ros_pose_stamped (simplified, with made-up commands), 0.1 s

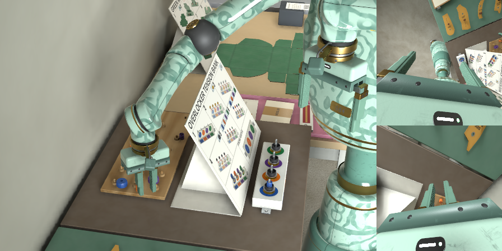R 518 -284 113, 0 -1 -100, 96 -28 0, 23. L 389 133 467, 0 0 -100, 0 -100 0, 110. Base. Camera 1264 729 1080, -56 -64 -53, -75 66 -1
right_pose: {position: {x: 0.5184, y: -0.2837, z: 0.1128}, orientation: {x: 0.800, y: 0.600, z: -0.004, w: 0.002}}
right_gripper: {position: 0.0226}
left_pose: {position: {x: 0.3890, y: 0.1330, z: 0.4675}, orientation: {x: -1.000, y: 0.000, z: 0.000, w: 0.001}}
left_gripper: {position: 0.1100}
base: {forward: 0.0000, left: 0.0000, turn_left: 0.000}

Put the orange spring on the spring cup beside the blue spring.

right_pose: {position: {x: 0.4920, y: -0.3440, z: 0.0933}, orientation: {x: 0.736, y: 0.677, z: -0.004, w: 0.002}}
left_pose: {position: {x: 0.3893, y: 0.1338, z: 0.4673}, orientation: {x: -1.000, y: 0.000, z: 0.000, w: 0.000}}
base: {forward: 0.0001, left: -0.0001, turn_left: 0.000}
